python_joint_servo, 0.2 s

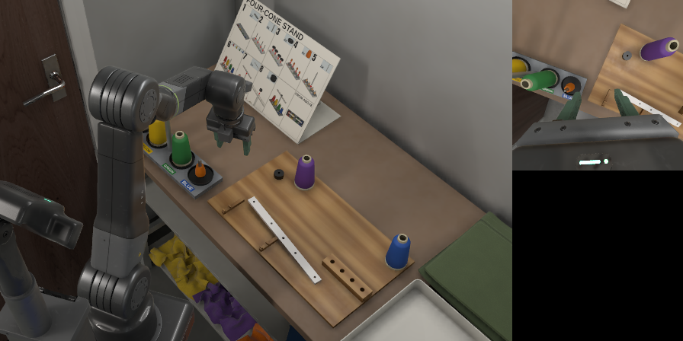R joints 6 27 90 0 54 -1, 534 -112 173, 15 -1 -99, -9 -100 0, 62. Torso joints 418. Base. Camera -595 -490 1469, 63 18 -76, 28 -96 1
arm.servo_j([0.101, 0.473, 1.572, 0.007, 0.946, -0.014])
arm.gripper.move(0.062)
torso.move(0.418)
base.move(0.000, 0.000, 0.000)

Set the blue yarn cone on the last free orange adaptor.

arm.servo_j([0.217, 0.487, 1.547, 0.010, 0.978, -0.027])
